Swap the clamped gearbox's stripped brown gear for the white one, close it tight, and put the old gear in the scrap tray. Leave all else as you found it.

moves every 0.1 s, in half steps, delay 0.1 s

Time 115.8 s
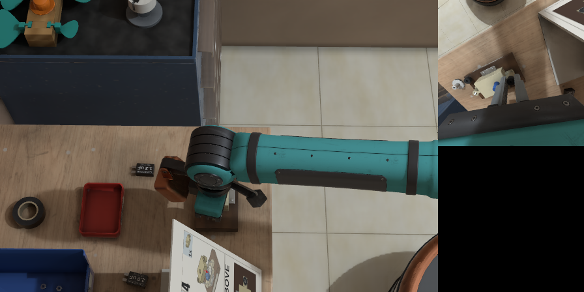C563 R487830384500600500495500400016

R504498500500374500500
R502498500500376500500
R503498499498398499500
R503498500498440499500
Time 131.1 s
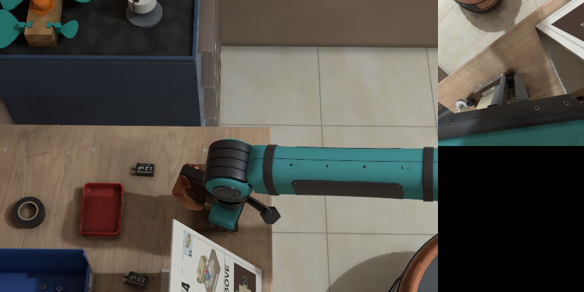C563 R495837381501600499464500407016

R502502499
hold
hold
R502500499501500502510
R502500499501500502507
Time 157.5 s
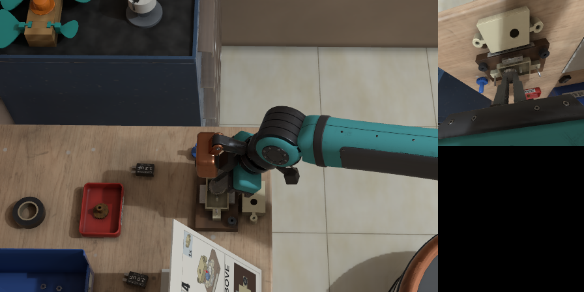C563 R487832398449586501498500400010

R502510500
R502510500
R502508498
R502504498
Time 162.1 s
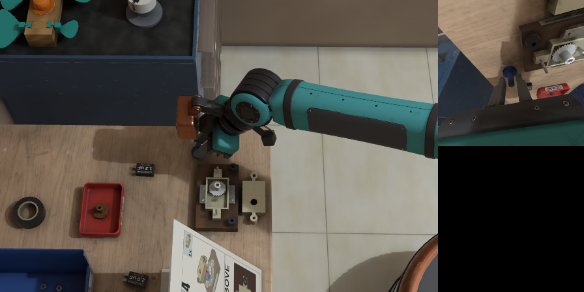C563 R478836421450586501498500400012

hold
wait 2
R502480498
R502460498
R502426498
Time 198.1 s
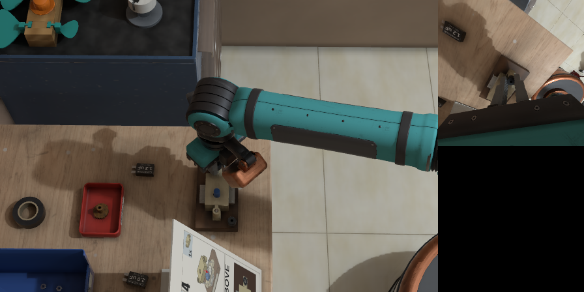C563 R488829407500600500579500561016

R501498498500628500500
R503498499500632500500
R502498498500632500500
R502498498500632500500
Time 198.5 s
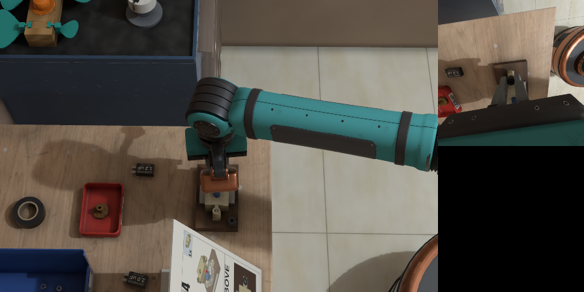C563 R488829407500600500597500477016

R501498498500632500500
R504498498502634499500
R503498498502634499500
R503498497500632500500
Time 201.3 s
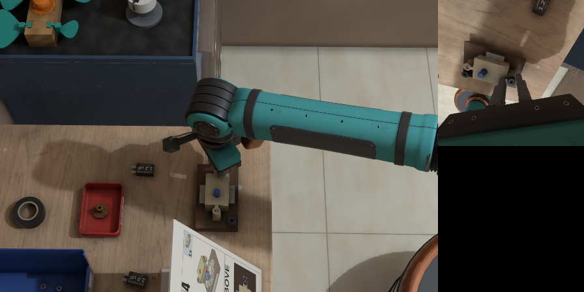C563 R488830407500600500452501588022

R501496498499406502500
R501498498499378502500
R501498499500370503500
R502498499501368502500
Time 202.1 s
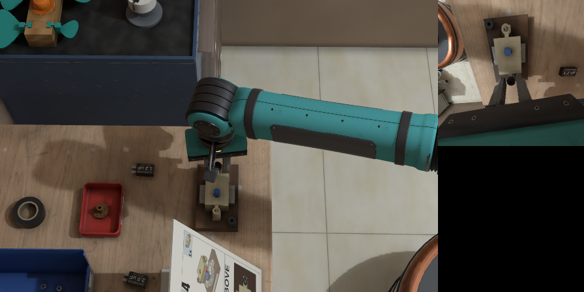C563 R488830407500600499405500468022

R503498499499368502500
R504496498499368502500
R501496499499368501500
R502496499500368500500
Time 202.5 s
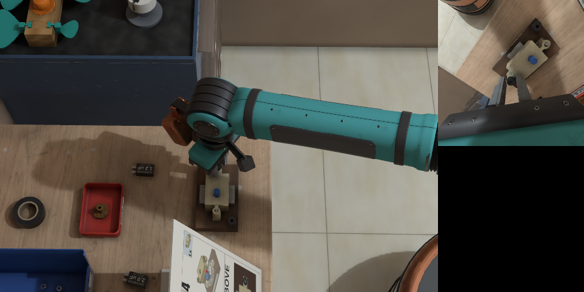C563 R488830407501600500469500405022

R501498497501368502500
R502498498500368502500
R502498498498366502500
R503498499498366499500
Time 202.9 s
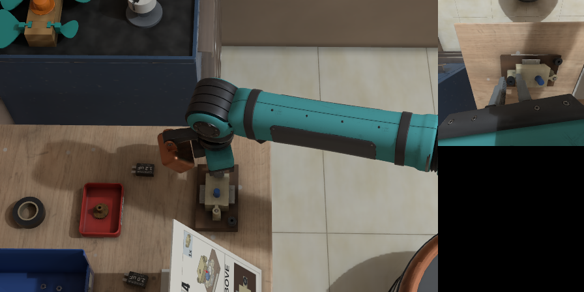C563 R488830407500600500549500413022

R501498498500368500500
R501496498500368500500
R502496499500368500500
R502496499500368500500
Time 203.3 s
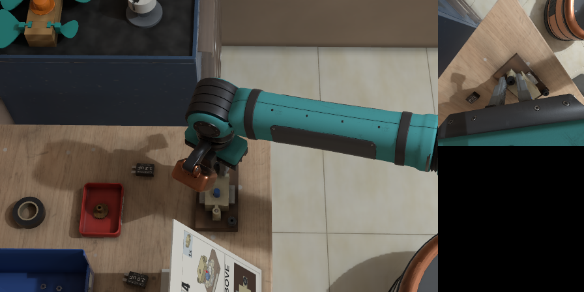C563 R488830407500600500594500467022

R501498498500368500500
R502496498500368500500
R502498498500378500500
R503498499500418500500
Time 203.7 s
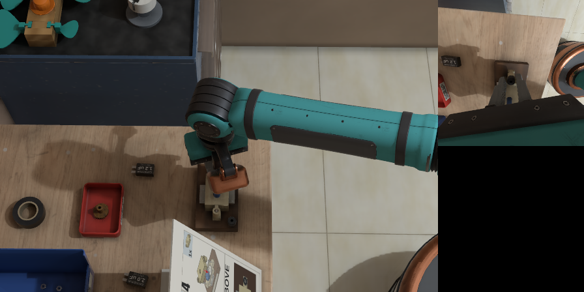C563 R488830407500600500588500547022

R504498498500460500500
hold
R501496499
hold
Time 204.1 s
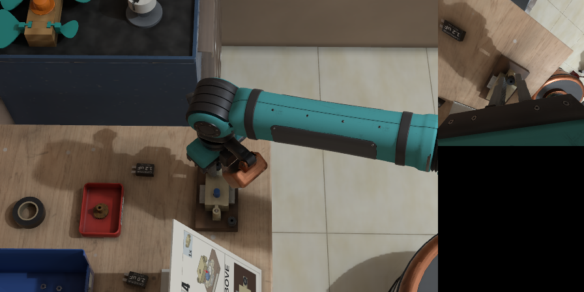C563 R488830407500600500573500569022

R501498499500502500478
hold
R503498497500500500500
hold
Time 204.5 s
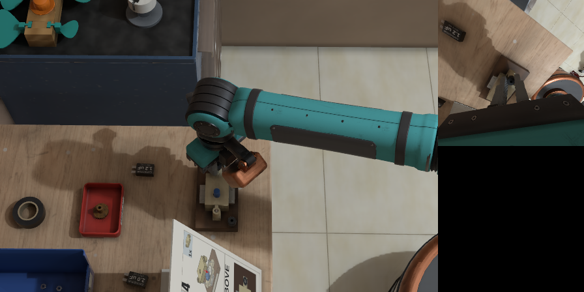C563 R488830407500600500573500568016

R503498497500510500500
R503498497500548500500
R503498497500590500500
R502498497500618500500
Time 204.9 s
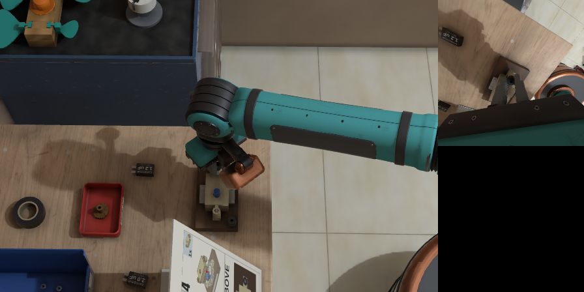C563 R488830407500600500587500548016

R501498498500628500500
R503498499500628500500
R502498498500628500500
R502498498500628500500
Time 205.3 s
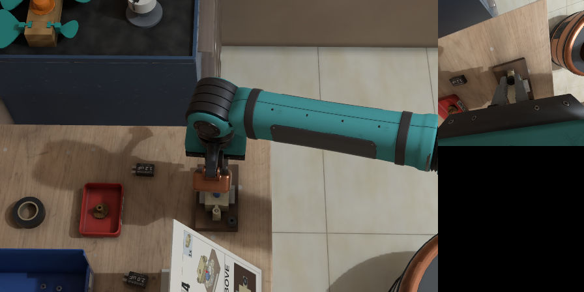C563 R488830407500600500596500472016

R503498497500628500500
R504498498500628500500
R503498497502628499500
R503498497501628498500
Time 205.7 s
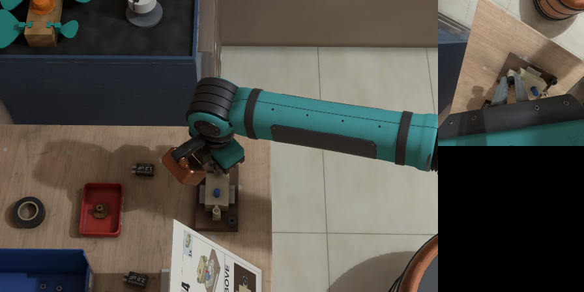C563 R488830407500600500547500412016

R504498497501628498500
R503498497500626500500
R502498498500626500500
R504498498500628500500
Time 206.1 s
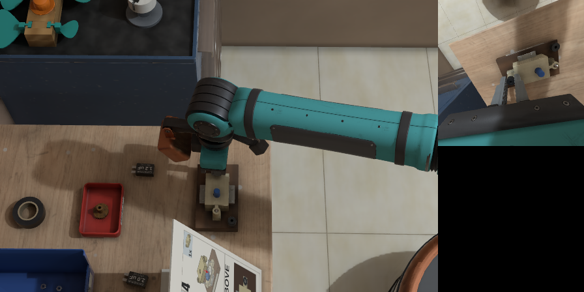C563 R488830407500600500461500408016

R503498497500628500500
R503498496500628500500
R503498497500626500500
R502498497500628500500
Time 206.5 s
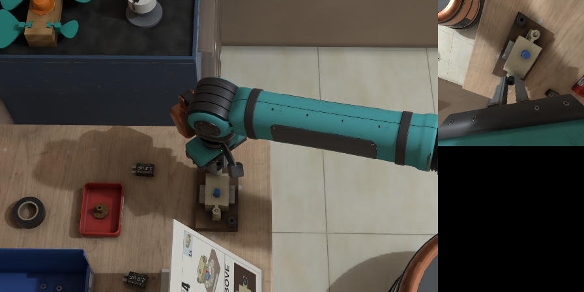C563 R488830407500600500411500455016

R504498497501622498500
R503498497501600498500
R502498496500574498500
R502498498500558498500
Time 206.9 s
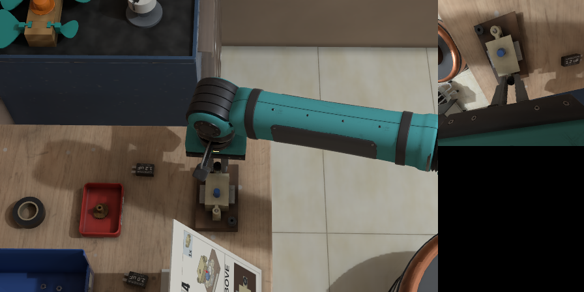C563 R488830407500600500402500522016

R502498498500552500500
R503498497500552500500
R503498497500552500500
R503498497500552500500
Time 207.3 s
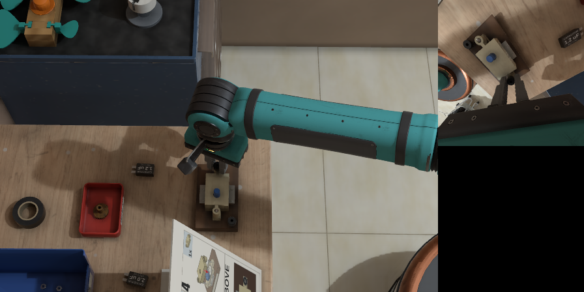C563 R488830407500600500413500549016

R503498496500552500500
R502498496500552500500
R503498498500554500500
R503498497500552500500
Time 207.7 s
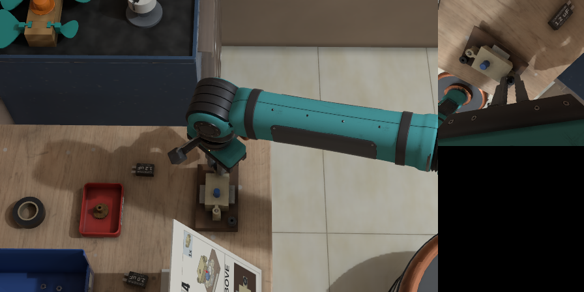C563 R488830407500600500433500574016

R503498497500548500500
R502498497500532500500
hold
hold
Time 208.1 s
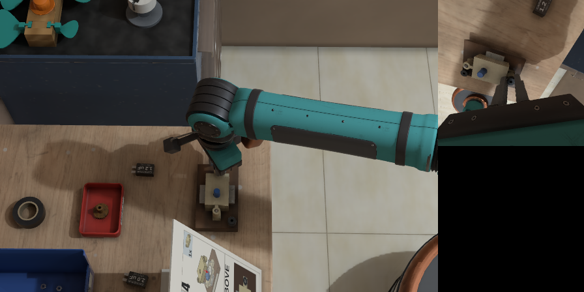C563 R488830407500600500451500587016

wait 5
R501498498500500500500
hold
hold
hold
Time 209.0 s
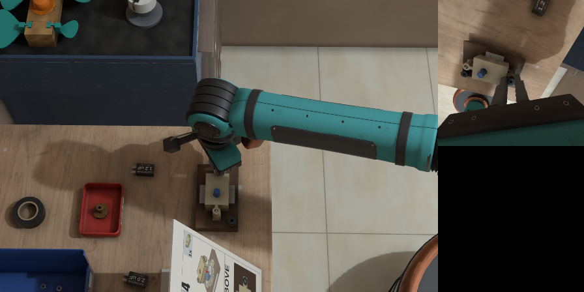C563 R488830407500600500451500587016

R501498498500500500510
R501498498500500500509
hold
R504496497
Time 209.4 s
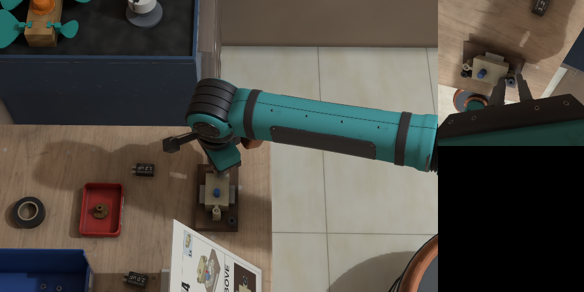C563 R488830407500600500451500587025

hold
R504490497500498500500
R501484498500494500500
R501472498500488500500
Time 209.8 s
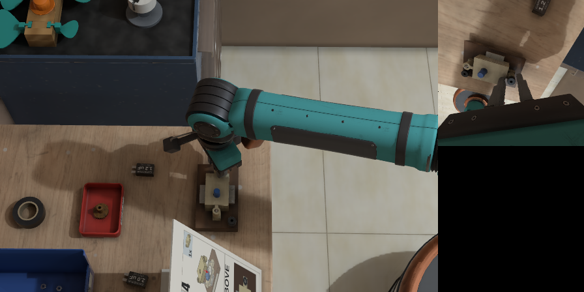C563 R488829407500600500450500587025

R501466498500484500500
R503464499500484500500
R503470499500486500500
R503480499500460500500
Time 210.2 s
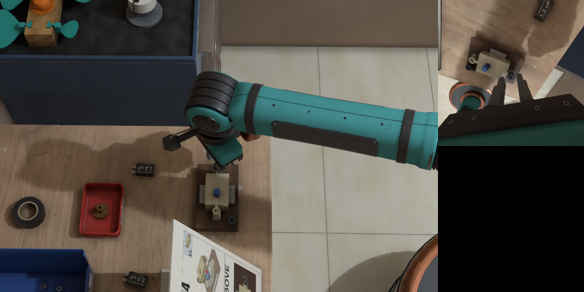C563 R488823407500600500442500582025

R501490498500422500500
R501496498499390502500
R501498499499376501500
R503498498500374500500
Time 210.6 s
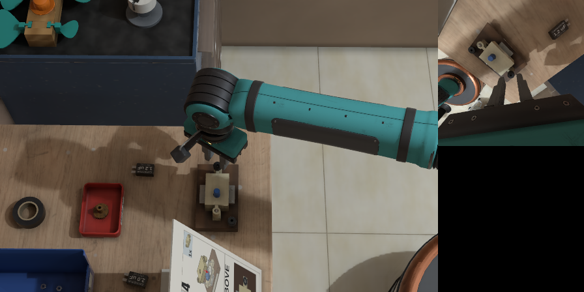C563 R488823407500600499407500537025

R503496497500376500500
R504496491500402500500
R506496482500440502500
R510498465500466502500
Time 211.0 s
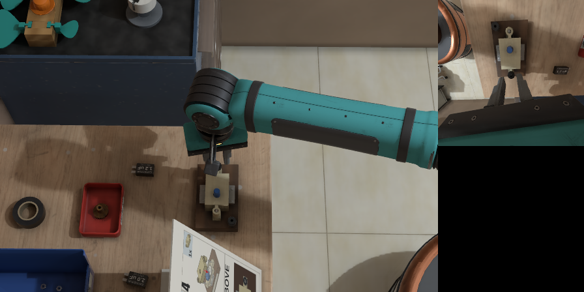C563 R488822405500600500404500474025

R515498448500474500500
R520498433500468500500
R521496425500464500500
R524496419499462502500
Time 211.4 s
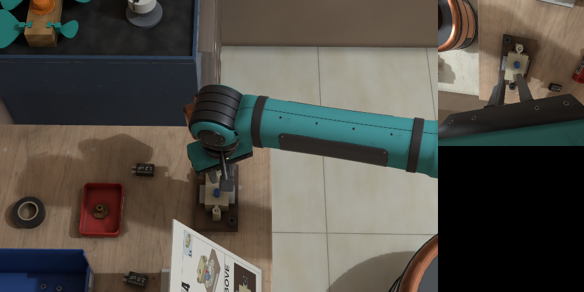C563 R491822395500600500410500457025

R522498420500462500500
R520504429500464500500
R517512442500466500500
R511520464499474502500
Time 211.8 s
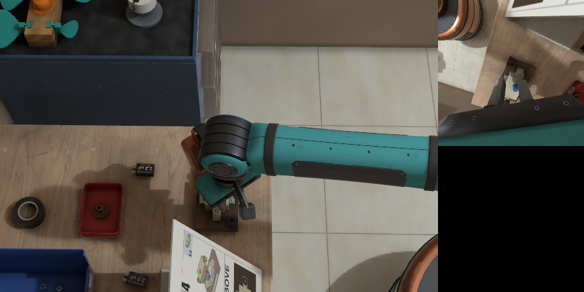C563 R494824383500600500422501438025

R506522482499480502500
R502514494
R501506499499494499500
R503500500
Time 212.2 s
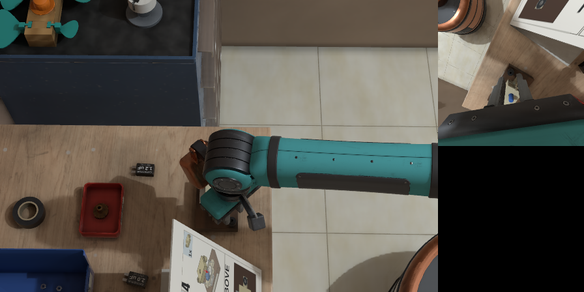C563 R495827380500600500428500431025

R503498500500500500500
hold
hold
R501510499
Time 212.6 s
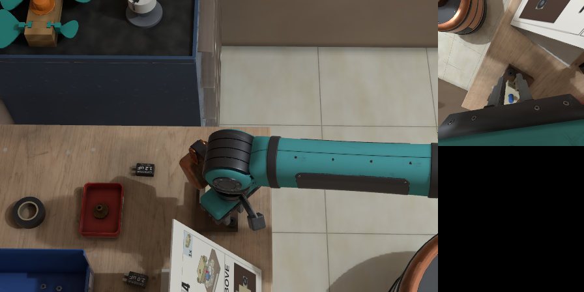C563 R495827380500600500428500431025

R501524499
R503540500
R503544500
R503540500
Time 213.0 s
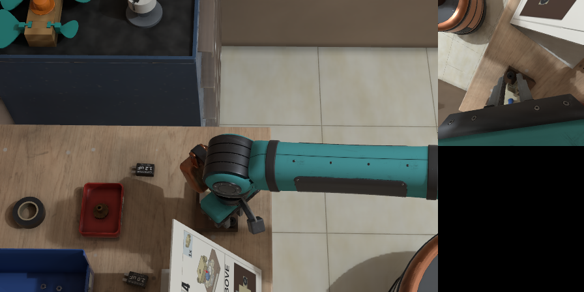C563 R495834380500600500428500431025

R503530500
hold
R503506500
hold
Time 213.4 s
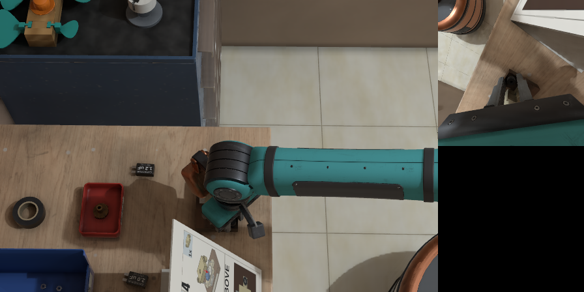C563 R495837380500600500428500431025

hold
hold
R501496499500500500486
hold
hold
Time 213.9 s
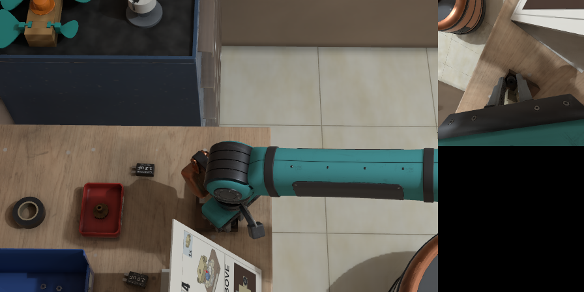C563 R495837380500600500428500431016

hold
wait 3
R501488499500494500500
R501476499500486500500
R501458499500476500500
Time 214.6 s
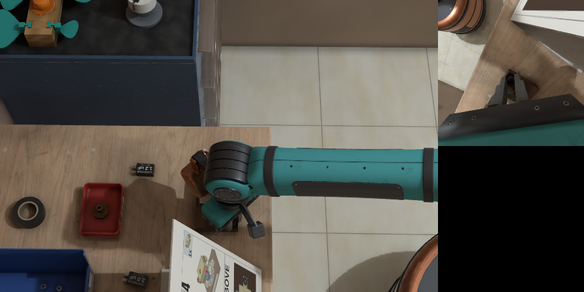C563 R495836380500600500430500429016

R500448500500468500500
R494444503500460500500
R488450507500458500500
R472468513500458500500
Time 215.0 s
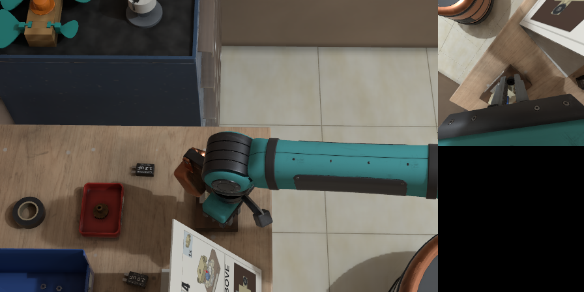C563 R493826381500600500450500413016

R463488516500460500500
R465504514500468500500
R478510510501472502500
R493506505501446502500
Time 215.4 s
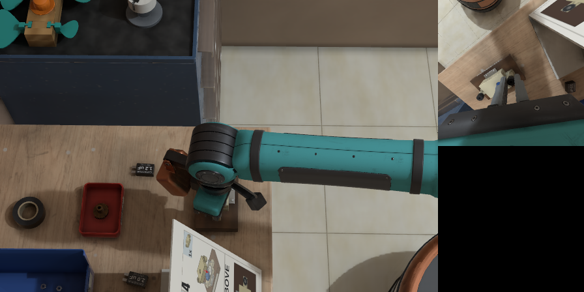C563 R488826384501600500467500406016

R500502500501412502500
R502498499500388500500
R502498498500382500500
R502498498498380500500
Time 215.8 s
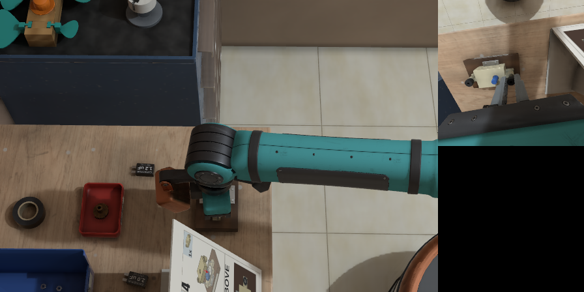C563 R487827384500600500536500407016

R502498499498386499500
R503498499498420499500
R503496500500460500500
hold
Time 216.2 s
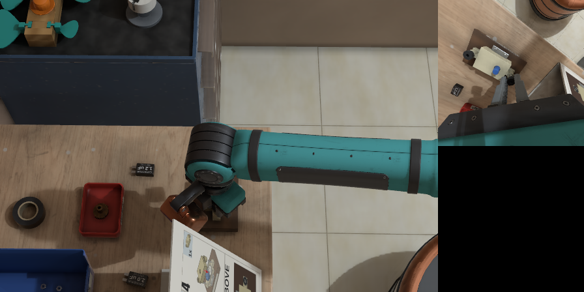C563 R488827384500600500573500432016

hold
R501498499
hold
R501502501
R501504501
R501506501
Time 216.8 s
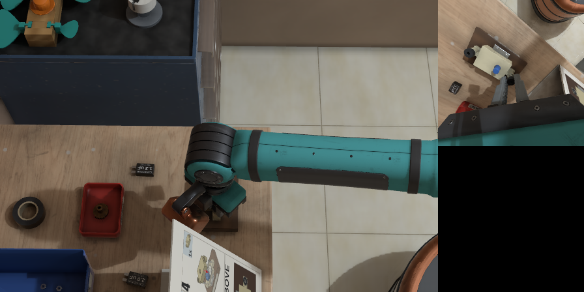C563 R488827384500600500573500432016

R503506500
R503506500
R503506500
R501504499
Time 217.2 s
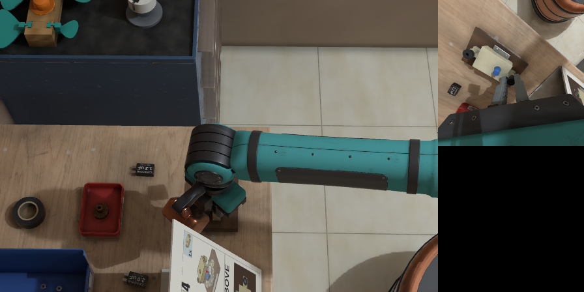C563 R488829384500600500573500432016

hold
hold
R501500499500542500500
R501500499500586500500
R501500499500618500500
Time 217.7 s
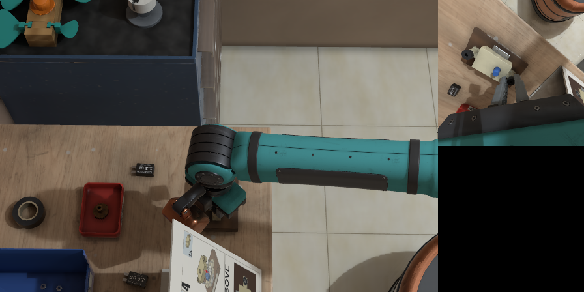C563 R488829384500600500564500423016

R500500500500624500500
R500500500500626500500
R500500500500626500500
R500500500502626500500
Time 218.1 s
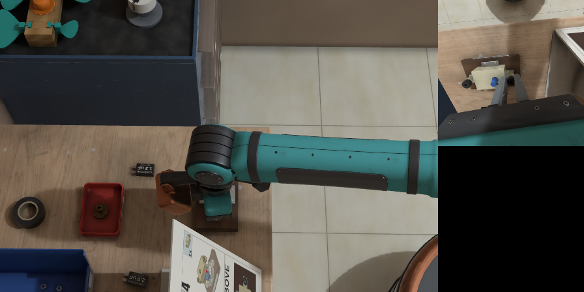C563 R488829384500600499483499401016

R500500500502626500500
R501500502502626499500
R501500502500626500500
R501500501501626501500
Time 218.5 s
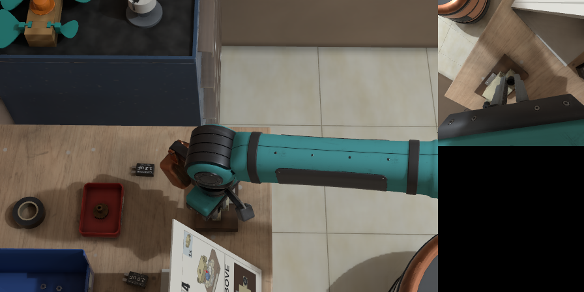C563 R488829384500600499425500434016

R502500501502626501500
R502500501503626499500
R501500502500624498500
R502500502500624498500
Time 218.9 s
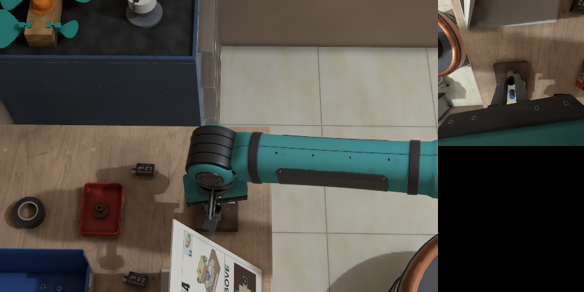C563 R487829384500600500400500506016

R502500502500626500500
R503500501502626499500
R503500501502626499500
R504500502501626499500
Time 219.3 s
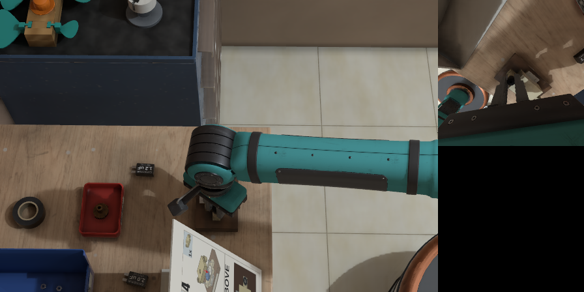C563 R487829384500600500440500580016

R503500502500620500500
R504500502500582500500
R504500501500542500500
hold
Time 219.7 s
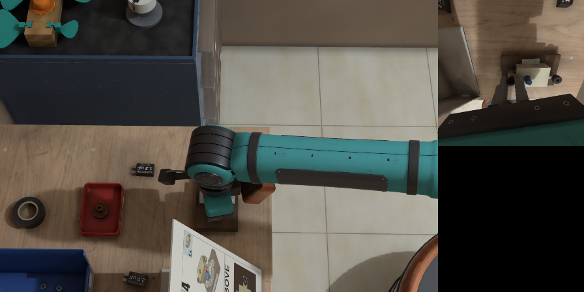C563 R487829384500600500490500599016

hold
hold
R502498500
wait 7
R502498500500500500510
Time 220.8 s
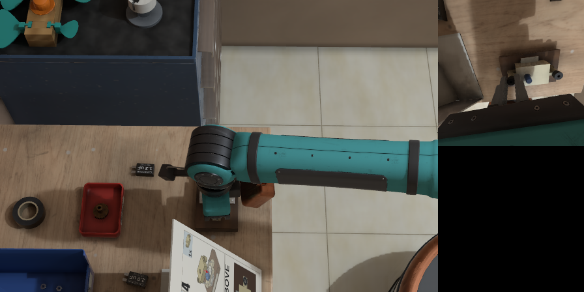C563 R487829384500600500492500600016

R502498500500500500506
hold
R502498498500472500500
R502498498500428500500
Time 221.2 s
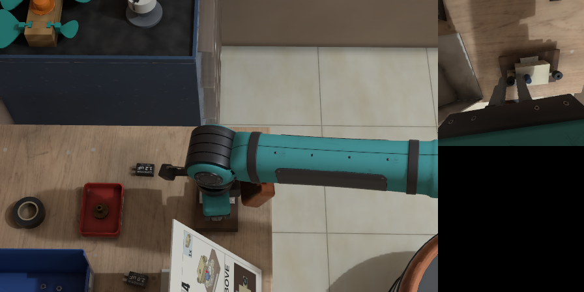C563 R487829384500600500492500600022

R504498498500392500500
R502498499500376500500
R503498499500372500500
R501498498500372500500
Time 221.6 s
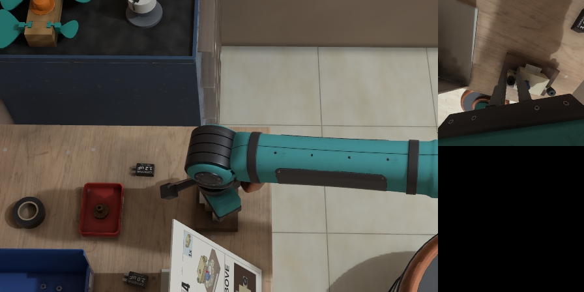C563 R487830384500600500427500568022

R503496500500372500500
R502496499500372500500
R502496499501372502500
R502498498500372502500
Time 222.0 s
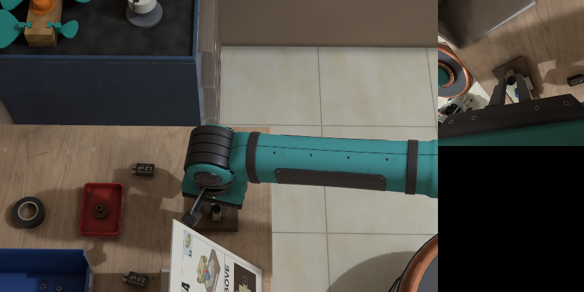C563 R487829384501600500400501505022

R502496498500372502500
R502496499500372500500
R503498499500372500500
R503498500500372500500
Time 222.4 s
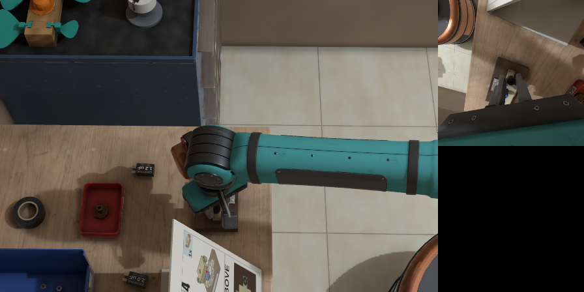C563 R487829384500600500434500425022

R502498499500372500500
R502496499500372500500
R502496499500374500500
R502496500498374500500
